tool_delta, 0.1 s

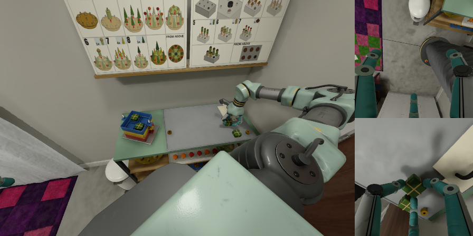R 329 575 485, 0 100 0, 95 0 31, 45, tips 0 -30 146, 27 15 146, -27 16 146. L -442 297 7, 0 100 0, 64 0 77, 142, tips 0 82 147, 71 -41 147, -71 -41 147. Base. Head -39 48. Camera 633, 0 74 67, 100 0 0

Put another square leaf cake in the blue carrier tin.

R514436482501499523485t500508497i489494496m512493496 L500500500500500500500 B500500500
